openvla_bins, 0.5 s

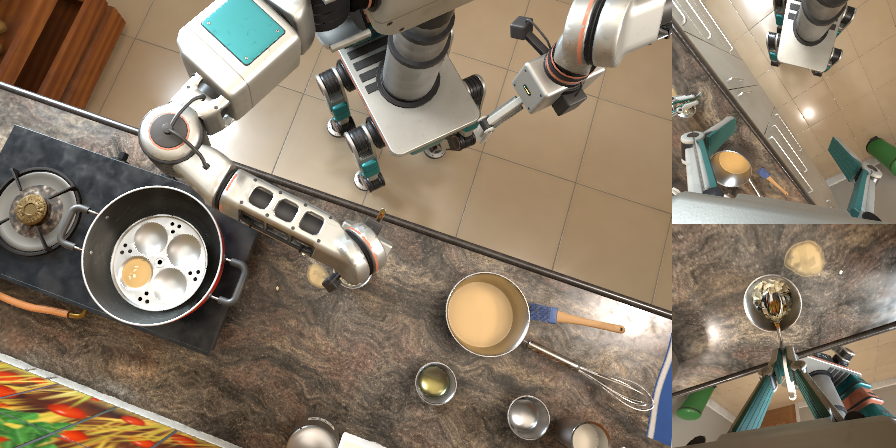R 69 33 1001, 14 -6 99, -88 -47 10, 8. L 322 -186 826, 1 19 98, 90 -42 8, 144. Camera 1068, -1 -19 -98

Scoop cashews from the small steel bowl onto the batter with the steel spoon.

133 123 143 65 93 136 11 128 128 128 128 128 128 255
